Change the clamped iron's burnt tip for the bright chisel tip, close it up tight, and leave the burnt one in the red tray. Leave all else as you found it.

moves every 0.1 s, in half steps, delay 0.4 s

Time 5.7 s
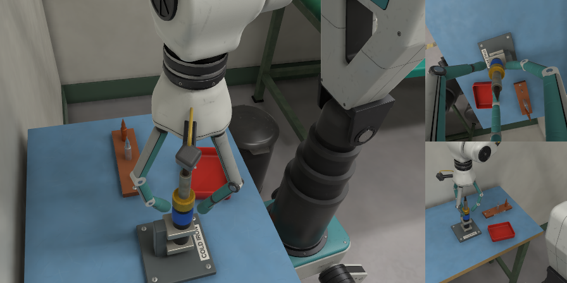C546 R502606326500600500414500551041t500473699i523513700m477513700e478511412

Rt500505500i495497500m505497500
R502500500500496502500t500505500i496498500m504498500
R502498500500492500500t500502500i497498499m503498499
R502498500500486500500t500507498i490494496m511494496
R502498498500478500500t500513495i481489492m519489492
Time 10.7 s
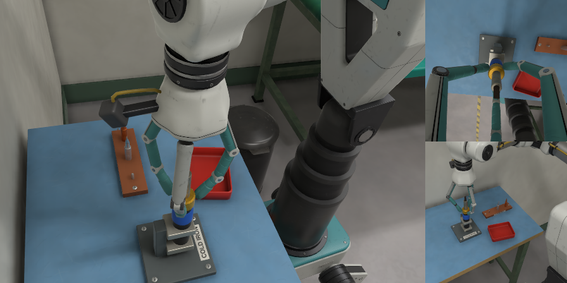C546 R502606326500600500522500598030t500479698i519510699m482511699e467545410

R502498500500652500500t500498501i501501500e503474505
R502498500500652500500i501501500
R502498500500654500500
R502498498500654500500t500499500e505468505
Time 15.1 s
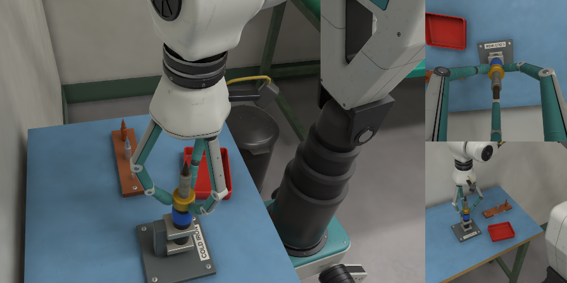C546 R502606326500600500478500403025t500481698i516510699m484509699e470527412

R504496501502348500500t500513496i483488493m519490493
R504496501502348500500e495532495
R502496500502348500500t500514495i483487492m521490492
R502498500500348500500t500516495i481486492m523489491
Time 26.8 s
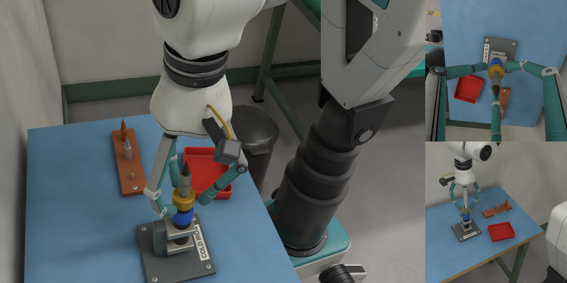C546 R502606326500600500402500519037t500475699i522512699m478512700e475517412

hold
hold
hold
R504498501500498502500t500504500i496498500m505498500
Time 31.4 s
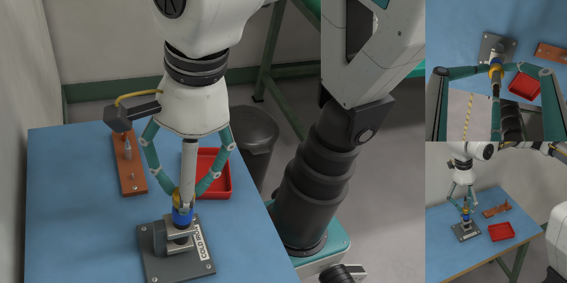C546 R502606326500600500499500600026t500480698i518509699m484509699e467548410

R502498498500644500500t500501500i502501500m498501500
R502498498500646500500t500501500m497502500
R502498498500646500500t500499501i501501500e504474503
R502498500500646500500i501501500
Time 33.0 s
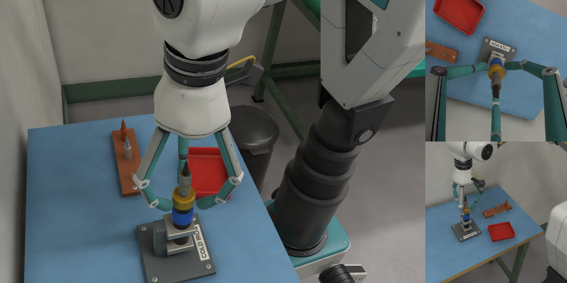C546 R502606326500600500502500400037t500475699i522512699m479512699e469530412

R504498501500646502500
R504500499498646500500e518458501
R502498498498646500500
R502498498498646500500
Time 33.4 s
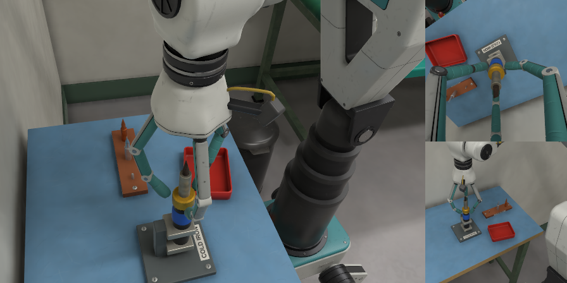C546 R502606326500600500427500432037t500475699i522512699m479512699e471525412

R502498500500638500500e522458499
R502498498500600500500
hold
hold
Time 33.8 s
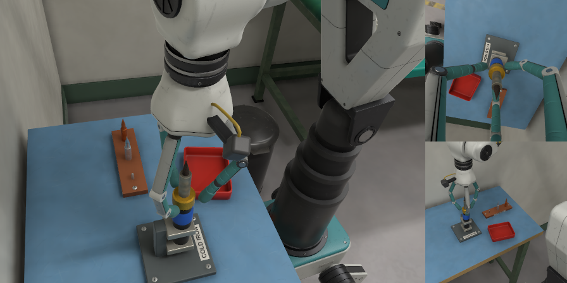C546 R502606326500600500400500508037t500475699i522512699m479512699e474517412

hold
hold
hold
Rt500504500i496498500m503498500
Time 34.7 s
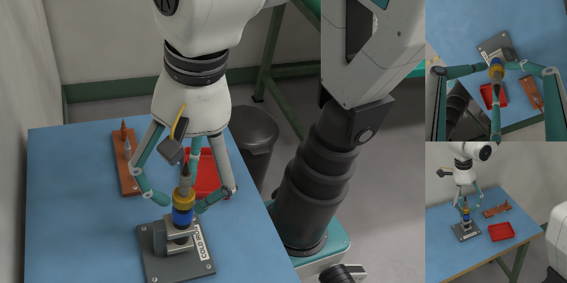C546 R502606326500600500425500567036t500476699i521512699m479512699e478511412

R502498498502410500500t500506498i492494497m507496498e484530502
R502498500502380500500t500511496i485490495m515492495
R502498498502362500500t500508498i491494497m509495497
R504498501500352500500t500509497i489493496m510495496e478548501
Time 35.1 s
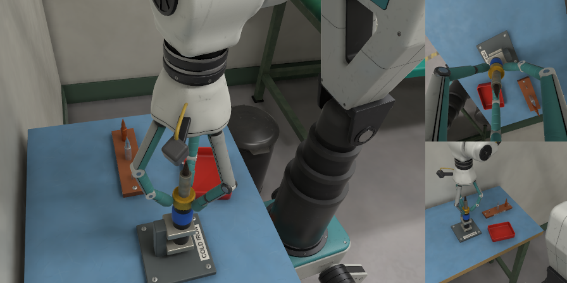C546 R502606327500600500420500560029t500480700i518511700m482510699e477512412

R504498501500350500500t500510497i487491496m512494496
R502498500500348500500t500511496i486490495m514493495
R502498498500348500500e484540502
R502496498502348500500t500510497
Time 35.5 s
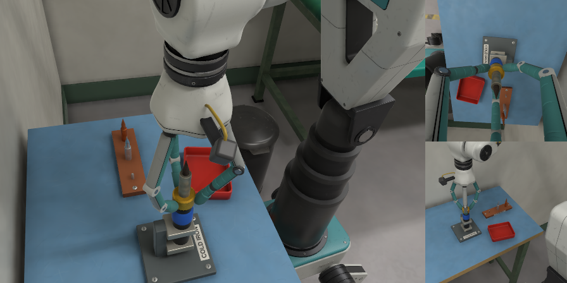C546 R502606326500600500400500504025t500481699i517510699m483509699e474518412

R502496498502348500500
R504498499502348500500
R504496499500348500500e490536499
R504498499500348500500
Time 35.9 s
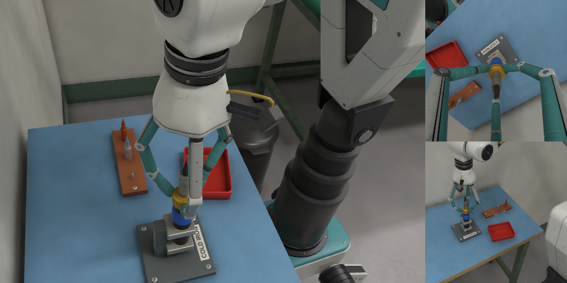C546 R502606327500600500432500427025t500482698i516511699m483509699e471525413

R504496499500348500500i488489495
R504498499502348500500
R504498499502348500500t500513496i486488494m517492494e495532495
R504496501500348500500t500515495i484487493m519491493
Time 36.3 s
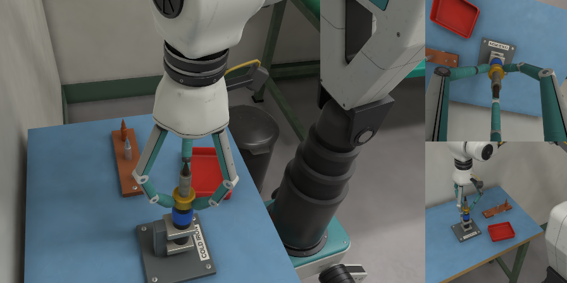C546 R502606327500600500512500401025t500482699i516511699m483509699e469532412

R504496501500348500500t500517495i481486492m522490492
R504496501500348500500e496526497
R504498499500348502500
R504498499500348500500i481487492m520489492
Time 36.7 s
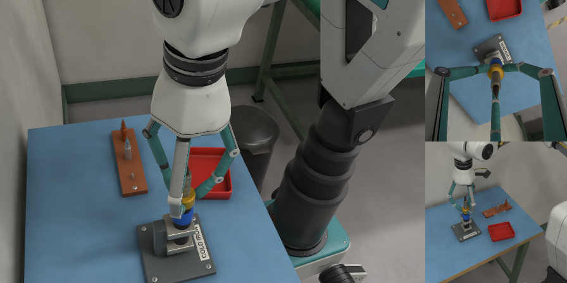C546 R502606326500600500584500445025t500481699i516510699m483509699e468537411

R502496500500346500500
R502496500502346500500e499520496
R502494500500348502500
R504494499500356502500
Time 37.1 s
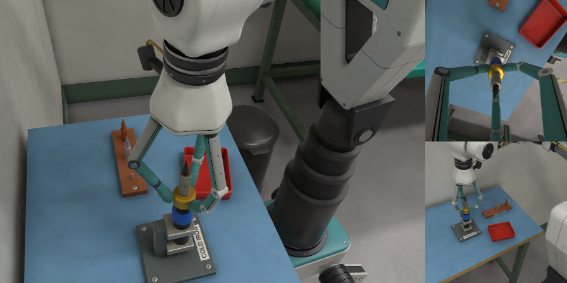C546 R502605326500600500596500528024t500481699i516509699m484509699e467542411

R504494499500396500500
R502496498
R502496498500478500500
Rt500511497i486492495m512492496
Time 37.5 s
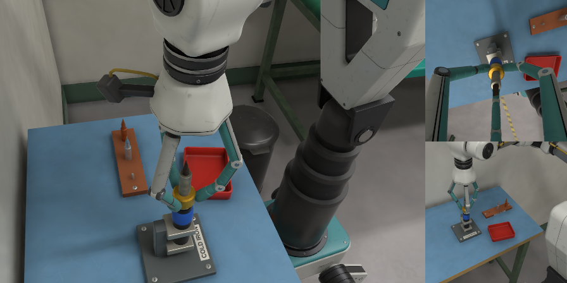C546 R502605327500600500540500592024t500481699i517509699m484509699e467545410

hold
hold
R502502498t500506499i493495498m507496498
R502504498t500501500i500499500m501500500
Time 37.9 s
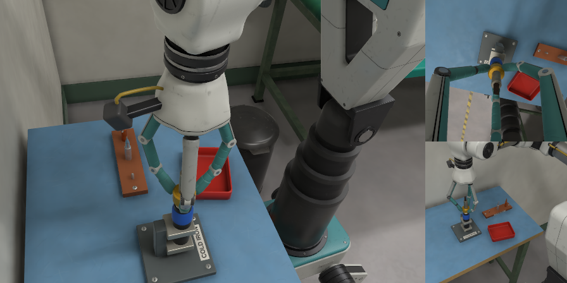C546 R502605327500600500496500600024t500481699i517509699m484509699e467547410

Rt500499500i501500500m500501500
R502500498500504500500t500499500i501500500m499501500
R504486501500510500500t500498499i502501499m499501499
R504472501500518500500m498501499
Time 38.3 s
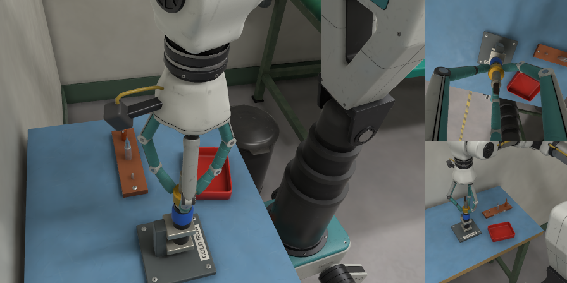C546 R502605327500600500495500600025t500481699i516510699m483509699e467547410

R502462498500522500500t500498500e504464503
R502464498500522500500i501501500m498501500e506456501
R502474498i501501501m499501501e503464505
R504486501500508500500t500499500m499501501
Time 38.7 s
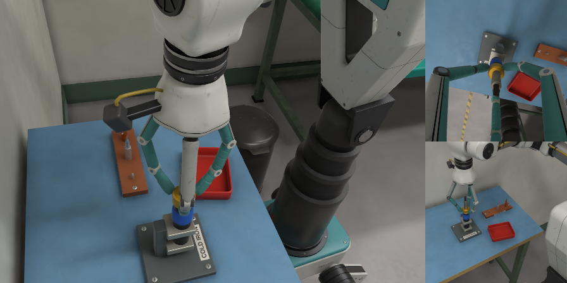C546 R502605327500600500497500600029t500479699i519510699m482510699e467548410

hold
Rm499500500
R502498498
hold
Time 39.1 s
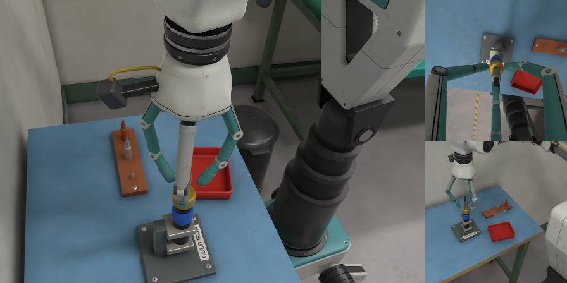C546 R502599326500600500508500600034t500477699i520512699m480511699e467541410

Rt500504500i496498500m504498500
hold
Ri496498500m504498500
Rt500504500i496497500m504498500
Ri496497500m504498500
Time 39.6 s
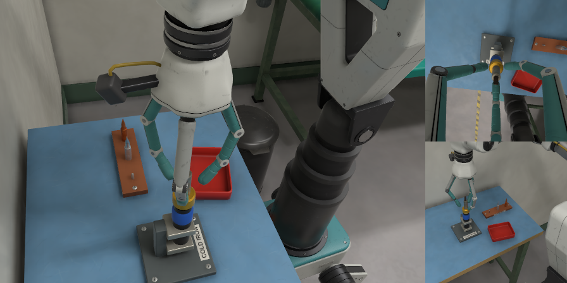C546 R502599327500600500510500600035t500476699i521512699m479512699e467541410

Rt500504500i496498500m504498500
Rt500504500i496498500m504498500
Ri496498500m504498500
Rt500504500i496498500m504498500
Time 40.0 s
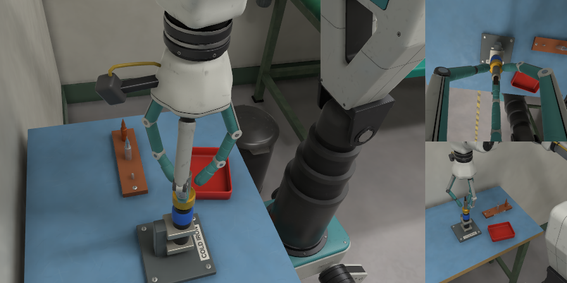C546 R502599327500600500510500600024t500482699i515509699m484509699e467541410

Rt500504500i496497500m504497500
Rt500501500i498499499m501499499
Rt500504498i493496497m507496497
Rt500508497i488493495m512493495
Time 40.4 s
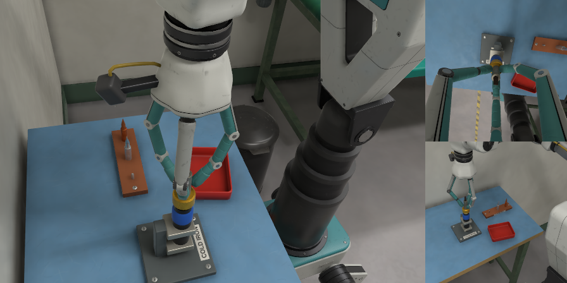C546 R502599327500600500510500600014t500486699i511506700m489507699e467541410

Rt500510496i486492494m514492494
R504496499
R504492499m513493495
R502490498
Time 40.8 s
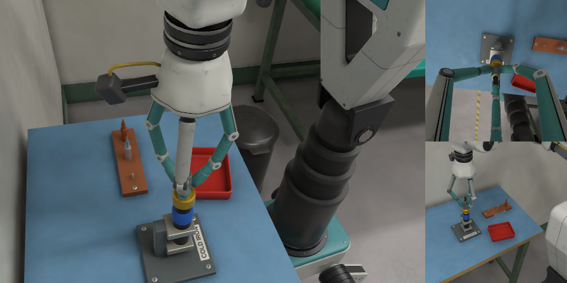C546 R502599327500600500510500600012t500487699i510506699m490506699e467541410

R502490498
R502492498
hold
R504492499
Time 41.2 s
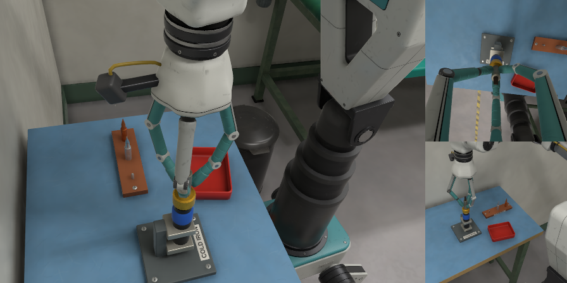C546 R502598327500600500510500600010t500488698i510506699m490506699e468540410

R504492501
R504480501
R502460498e506470501
R502438498e514438504
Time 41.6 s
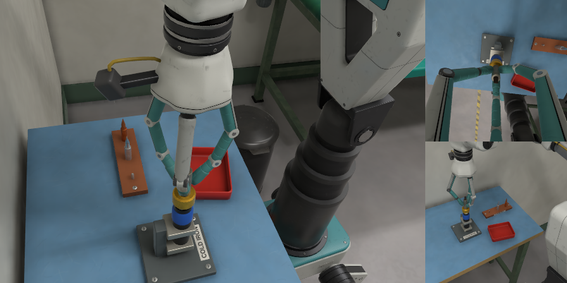C546 R502598326500600500510500600010t500488698i510506699m490506699e468540410

R502424498e517426507
R504418499
R504420499502500500500
R496430499502502500500
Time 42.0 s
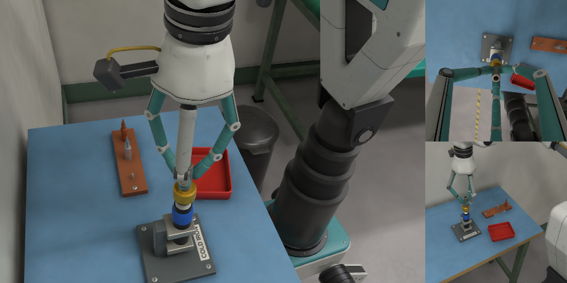C546 R502594327500600500510500600010t500488698i509506699m490506699e468538410

R485446504502506500500e509468507
R464472509500512500500e504462529
R439500517500518500500e494476544
R418532520500522502500e483502550
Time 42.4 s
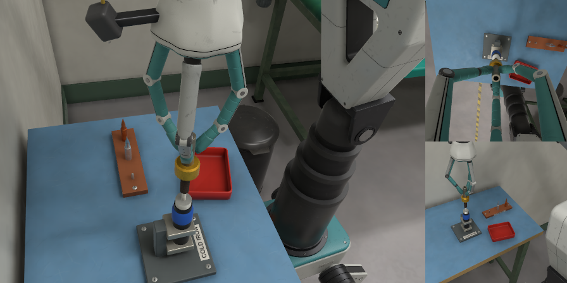C546 R502581326500600500510500600010t500488698i509506699m490506699e471527411

R407562525500526500500e471532548
R410590523500526500500e467554544
R418608522500524502500e468562542
R433620519500520502500e471568532
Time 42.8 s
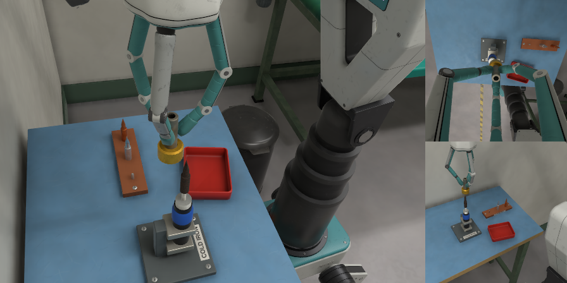C546 R495577328500600500517500599010t500488698i509506699m490506699e472521414

R445628514500516502500e474574527
R458632510500512502500
R469634508500510502500e480592513
R481624505e485586508
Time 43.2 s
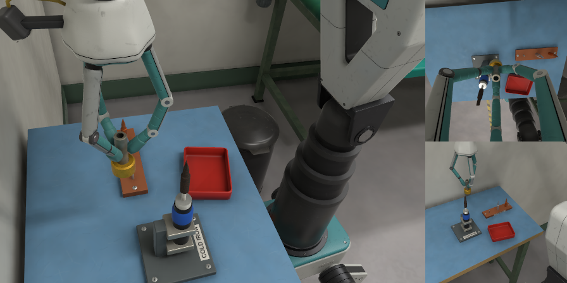C546 R480592332500600500531500595010t500488698i509506699m490506699e467528421

R492608503e491570505
R496584501
R502562500
R502548500
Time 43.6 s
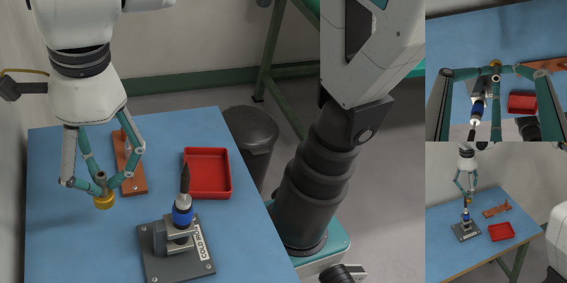C546 R472614334500600500538500593010t500488698i509506699m490506699e463540425

R502540498
R502528498
R502516498
R502506500
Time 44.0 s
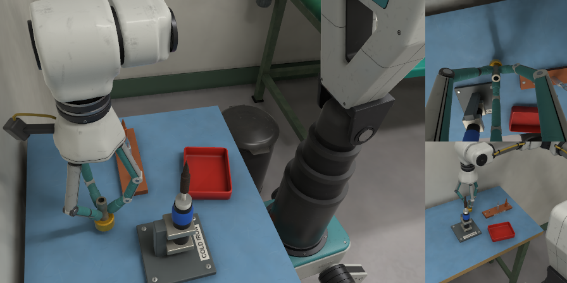C546 R471629334499600500538500592010t500488698i509506699m490506699e462550425

hold
hold
hold
Rt500506498i490494496m510495496
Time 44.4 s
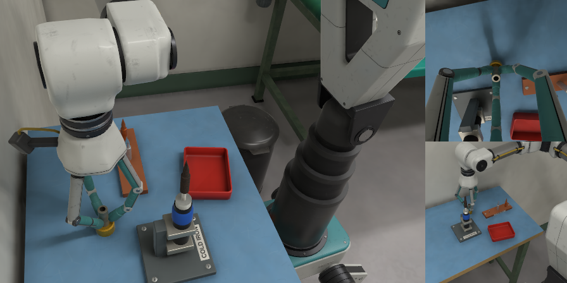C546 R471633334499600500538500592010t500488698i509506699m490506699e462554425

Rt500502500i497498499m503498499
Rt500499500i501500500m499500500
Rt500499500i501501500m499501500
Rt500498500i502501500m499501500
Rt500498500i502501500m498501500
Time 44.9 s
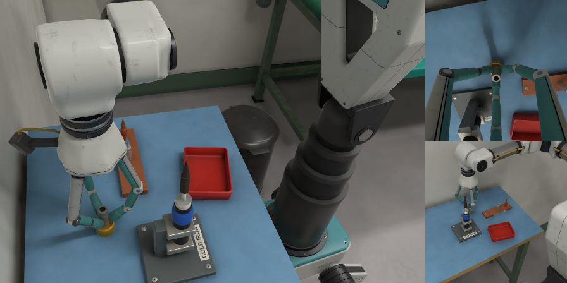C546 R471634334499600500538500592010t500488698i509506699m490506699e462554425

Rt500497500i503502500m497502500
hold
Ri503502500m497502500
Rt500499500
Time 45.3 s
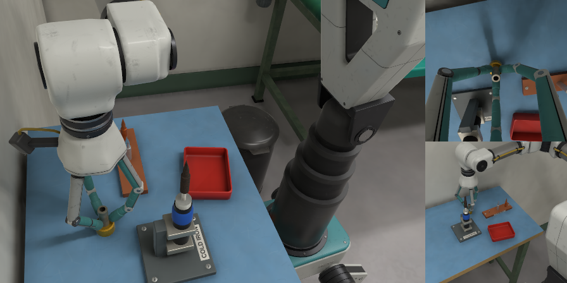C546 R471634335499600500538500592014t500486699i511507699m489507699e462554425

R502494498t500499501i502501500m498501500
R502474498t500499501
R502448498
R504422499t500499500
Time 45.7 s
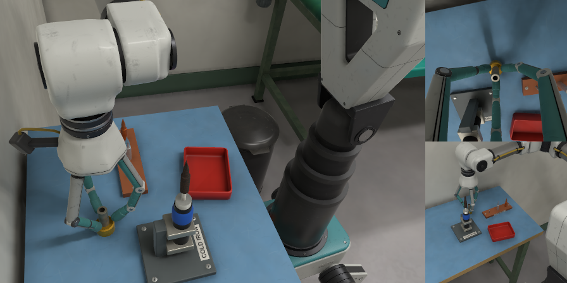C546 R471634335499600500538500592022t500483699i515509699m485509699e462554425

R508406497
R519384495500496500500e507438495
R532370490500494498500e512426488
R548362487500488500500
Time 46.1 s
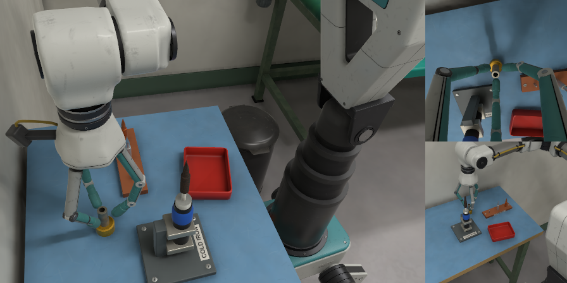C546 R471629334499600500538500592025t500482700i516509700m484510699e462552426

R565364481502484500500
R584374478502480500500
R597388474502478500500
R603410473500476498500e529450452
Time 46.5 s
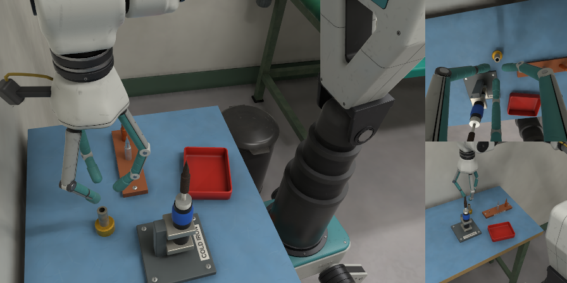C546 R474610334500600500536500593025t500481700i516509700m484510699e463543425

R603434473500476498500e529456454
R586470478500478498500e519478464
R565502483500484500500
R538530489500490500500
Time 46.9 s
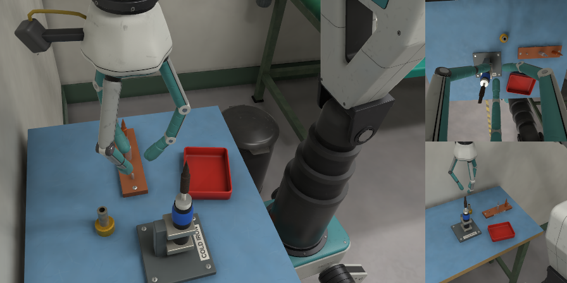C546 R487590330499600500526500597025t500481700i516509700m484510699e467531419

R519550495
R506558499
R504556501
R502538500
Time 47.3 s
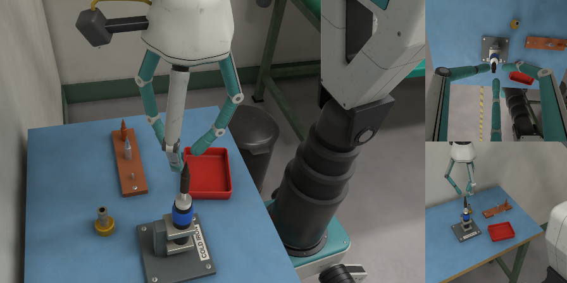C546 R501585327499600500514500599025t500481700i516509700m484510699e471526412

hold
R502506498
hold
hold
